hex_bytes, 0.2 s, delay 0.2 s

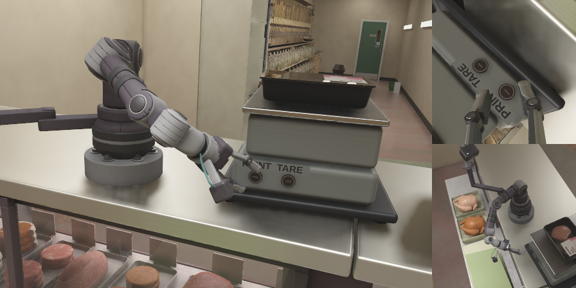R 61 238 628, 61 55 57, -58 80 -14, 30. Camera 1556, 2 28 96, 100 -5 0

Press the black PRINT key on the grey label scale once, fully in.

7DE7E07E58037EA806180
